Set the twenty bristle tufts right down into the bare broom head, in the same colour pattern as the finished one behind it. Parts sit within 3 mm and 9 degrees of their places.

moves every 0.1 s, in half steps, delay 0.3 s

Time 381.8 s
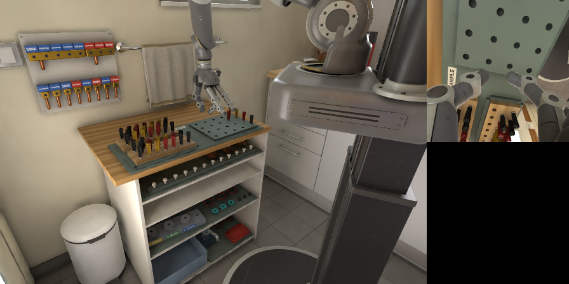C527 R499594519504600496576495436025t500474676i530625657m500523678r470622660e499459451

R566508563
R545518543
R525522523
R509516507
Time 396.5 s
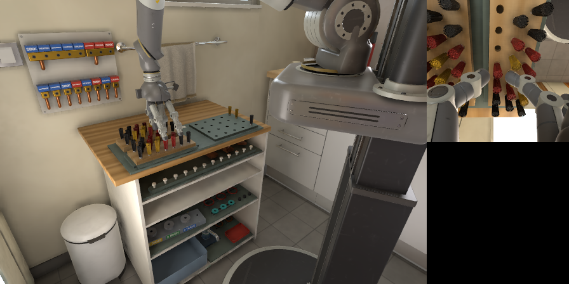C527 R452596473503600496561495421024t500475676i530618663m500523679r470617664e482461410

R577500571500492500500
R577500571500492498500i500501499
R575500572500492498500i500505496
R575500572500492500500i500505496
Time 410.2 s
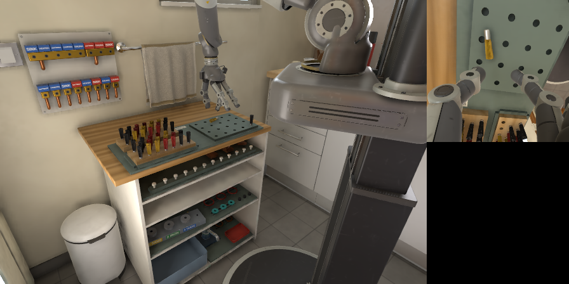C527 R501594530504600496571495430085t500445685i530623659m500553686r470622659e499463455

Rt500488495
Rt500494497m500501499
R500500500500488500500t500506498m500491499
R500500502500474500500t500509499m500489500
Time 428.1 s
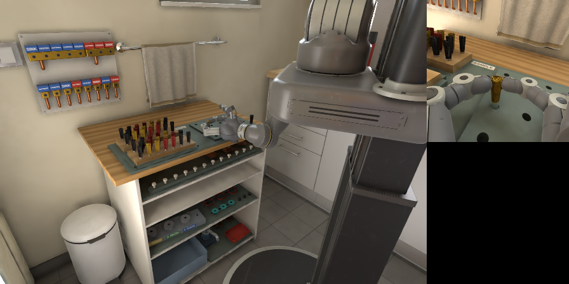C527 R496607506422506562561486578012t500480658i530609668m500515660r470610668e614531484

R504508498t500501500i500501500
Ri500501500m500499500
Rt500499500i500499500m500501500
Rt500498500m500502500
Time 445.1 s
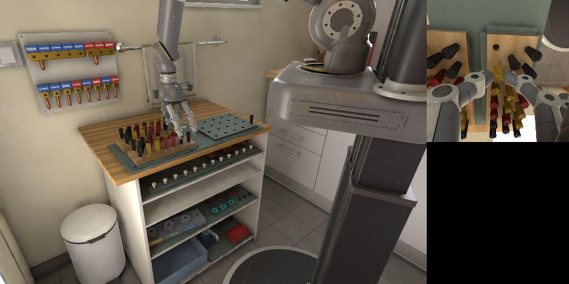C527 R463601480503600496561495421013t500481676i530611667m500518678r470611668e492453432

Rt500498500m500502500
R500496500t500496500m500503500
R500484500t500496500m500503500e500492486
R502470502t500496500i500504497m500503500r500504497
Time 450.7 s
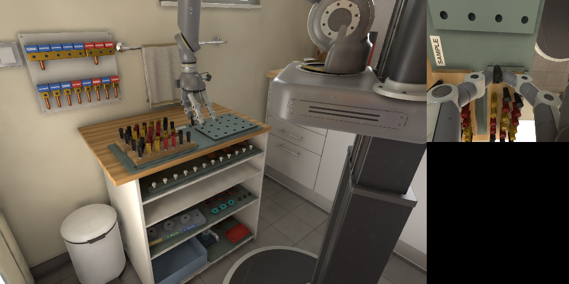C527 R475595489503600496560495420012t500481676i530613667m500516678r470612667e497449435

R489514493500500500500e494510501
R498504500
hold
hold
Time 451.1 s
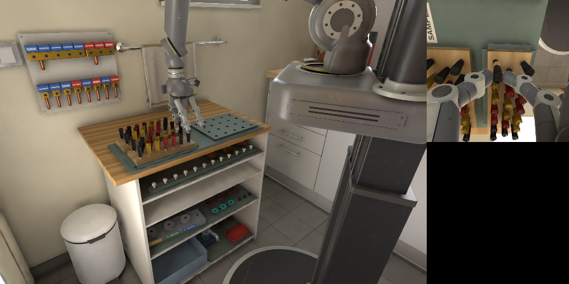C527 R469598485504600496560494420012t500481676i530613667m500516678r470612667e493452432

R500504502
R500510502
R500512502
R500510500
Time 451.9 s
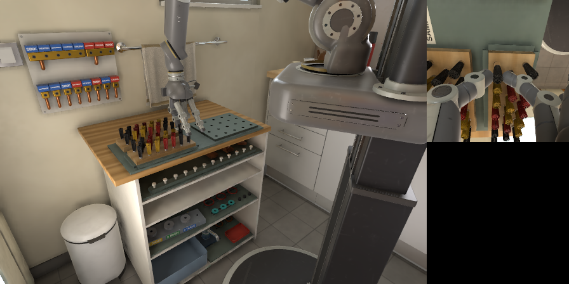C527 R469600485503600496560494420012t500481676i530613667m500516678r470612667e492454433

R500512500t500502500i500503498m500497499
R500510500t500501500i500501499m500499500
R500504500t500499500i500499500m500501500
Rt500498500i500499501m500502500
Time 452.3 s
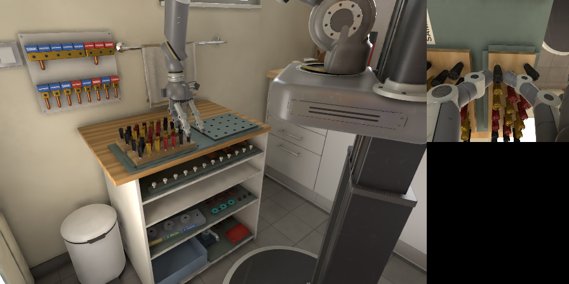C527 R469602485503600495560494420013t500481676i530614666m500517678r470612667e492455434

R500498500t500496500i500498502m500503500
R500486500i500497502m500503500
R500470500t500497500i500504497m500503500r500504497
R500452498t500490500i500507495m500510500r500508494
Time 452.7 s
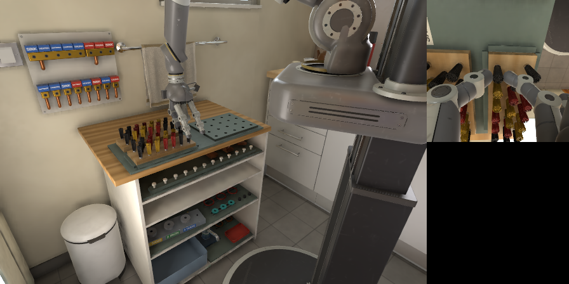C527 R469602485503600496560494420017t500479676i530613667m500519679r470612667e492455434

R500440496t500482500i500506495m500518500r500510492
R497434494t500482500i500509492m500518500r500508493
R499434488i500510492m500512499r500506495
R498436482i500512490m500505499
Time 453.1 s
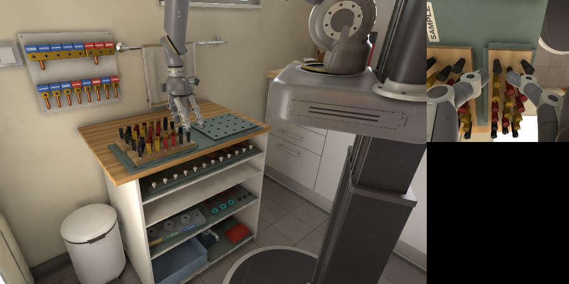C527 R469592485503600496560495420036t500469676i530614666m500529679r470618662e495448430

R495436478i500507494
R495440474i500504496
R495444472i500502498e527464473
R495456474i500504496
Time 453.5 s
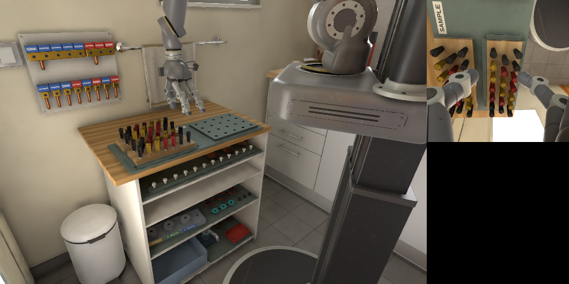C527 R468578481503600496560495420060t500458676i530623659m500540678r470624657e500439423

R496470482
R497486492
hold
R500500500
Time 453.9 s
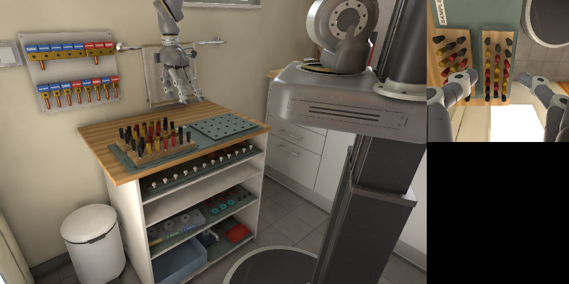C527 R467567476503600496560495420060t500457676i530622660m500540678r470624657e505433417

hold
hold
hold
hold
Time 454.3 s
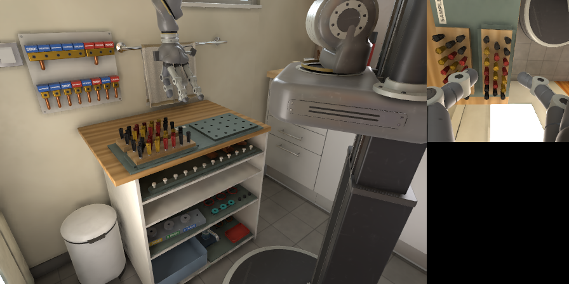C527 R467567476503600496560495420060t500457676i530622660m500540678r470624657e505433417

hold
hold
hold
hold
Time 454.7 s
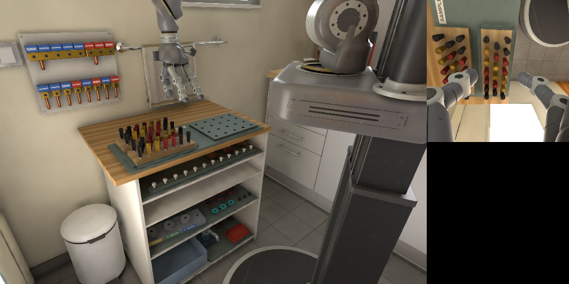C527 R467567476503600496560494420060t500457676i530622660m500540678r470624657e505433417

hold
hold
hold
hold
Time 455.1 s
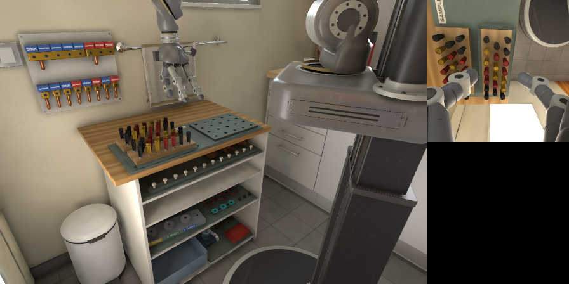C527 R467567476503600496560494420060t500457676i530622660m500540678r470624657e505433417

done
